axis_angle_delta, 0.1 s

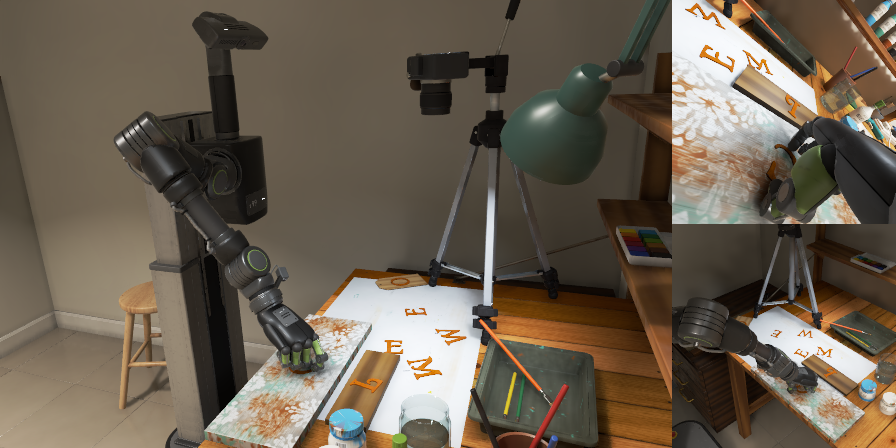R 416 -398 778, -1 0 -100, 95 -31 -1, 29, tips 19 20 98, 19 80 98, 6 50 63, -12 47 57, -25 45 53. Camera 798 -1147 1310, -35 89 -29, 93 36 -5

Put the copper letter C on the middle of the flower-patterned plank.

position: 0.0 0.0 0.0; rotation: -0.89 0.43 0.19 0.1; gripper: 1.4; thumb: 0.0 0.2 -0.1; index: 0.0 -0.3 -0.1; middle: 0.0 0.0 0.0; ring: 0.0 0.0 0.0; little: 0.0 0.0 0.0
